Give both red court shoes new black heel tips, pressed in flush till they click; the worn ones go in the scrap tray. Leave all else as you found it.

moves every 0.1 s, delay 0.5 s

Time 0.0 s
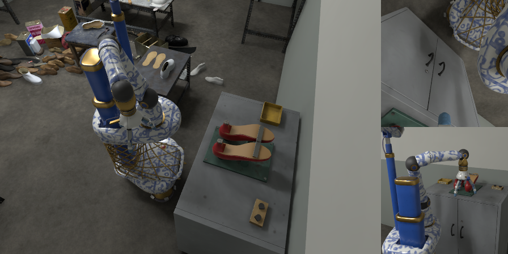C554 R448706391500600500509500600142t500418647i571541647m429541647e418652466

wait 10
R500498500
R500493500e500493500
R500486500e500486500
R500480500e500480500
R500476500e500479500
R500473500e501478499
R501476500e501478500
R501479500e500478500
R500479500e500478500
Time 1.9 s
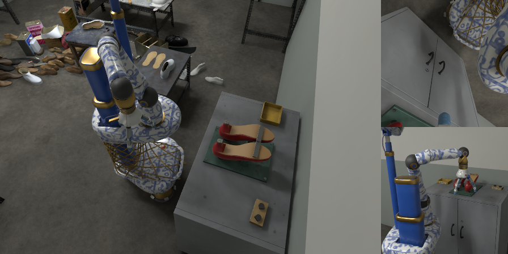C554 R448703391500600500509500600142t500418647i571541647m429541647e418649466

R499478500e500478500
R500477500e500478500
R500478500e500478500
R500479500e500478500
R500478500e500478500
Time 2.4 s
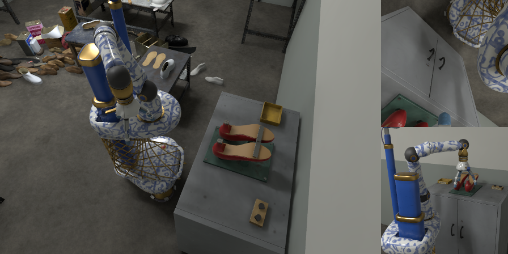C554 R448689391500600500509500600142t500418647i571541647m429541647e418638466

R500478500e500478500
R500479500e500478500
R500481500e500478500
R500486500e499480500
R500493500e499488500
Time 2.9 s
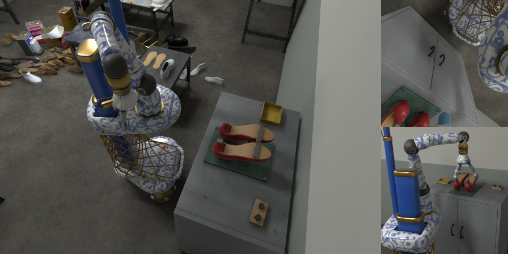C554 R448678391500600500509500600142t500418647i571541647m429541647e418626466

hold
hold
hold
hold
R512501509500501500500t500504500i497498500m503498500
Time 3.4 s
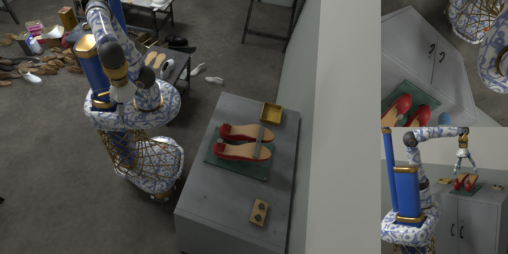C554 R448669391500600500509500600142t500418647i571541647m429541647e418615466

R524503519500502500500t500509500i492495500m508495500
R533505528500504500500t500512500i490494500m510494500
R537506532500505500500t500510500i491495500m509495500
R539507534500506500500t500507500i491495500m509495500
R540507534501506500500t500505500i491495500m509495500
R541507534501507499500t500505500i491495500m509495500
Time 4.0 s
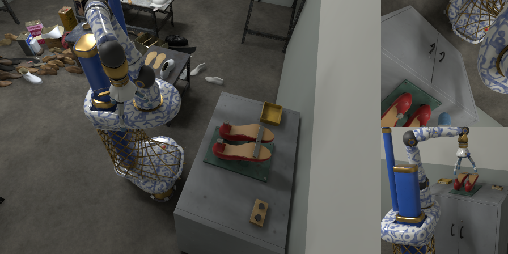C554 R448669391500600500509500600142t500418647i571541647m429541647e418614467

R541508534501508499500t500506500i491495500m509495500
R541508534501509499500t500507500i491495500m509495500
R541507534501509499500t500508500i491495500m509495500
R542507534501509499500t500508499i490494498m510494498
R541507534501509499500t500508500i490494494m510494494
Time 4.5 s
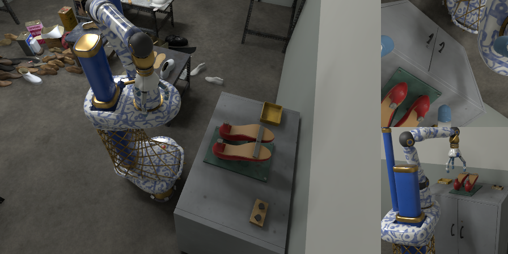C554 R468672408499600499518501598112t500434647i555532647m445531647e417615472

R541507534501509499500t500508500i490494490m510494490
R541507534501509499500t500509499i489494488m511494488
R541507534501509499500t500511493i490494491m510494491
R541508534501508499500t500512490i492495496m508495496
R541507534501507499500t500512488i498499499m502499499
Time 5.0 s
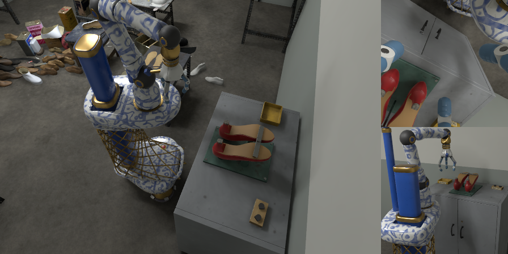C554 R489676426500600499533501594084t500445647i541524647m459524647e422613472

R542507535501507499500t500511492i497499499m503499499
R541507534500506499500t500508496i498499500m502499500
R539507532501505499500t500504501i497498499m503498499
R534506528501504499500t500501502i490494495m510494495
R528505522501503499500t500496500i501500500m499500500
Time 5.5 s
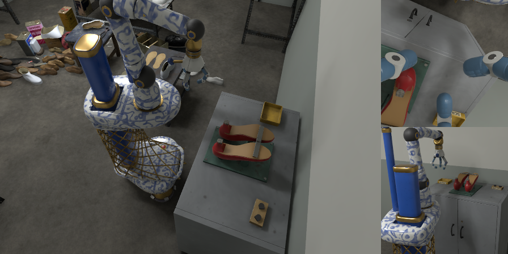C554 R510680444499600499548501588048t500462640i525514633m475514633e433610470

R516503513t500501498i502501501m498501501
Rt500503498
hold
R500499500500501499500
hold
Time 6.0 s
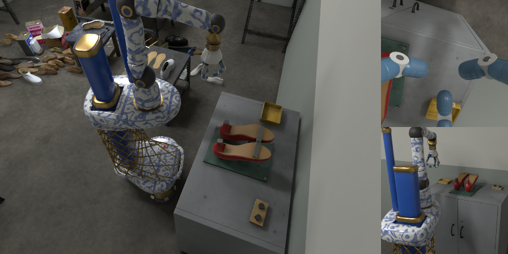C554 R530683461499600499556501583032t500473634i520511631m480511631e450608466

hold
B500499499
B504493492
B511480480
B518466466
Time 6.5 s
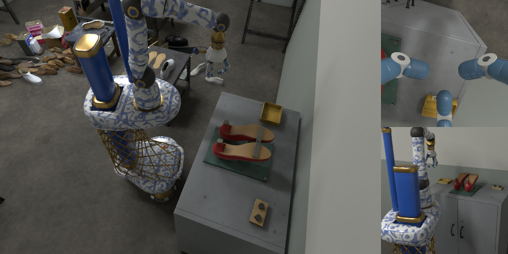C554 R534684464500600500558500582034t500475632i521512632m479512632e453608466

B523456455
B526450448
B526448446
B525451450
B521459458
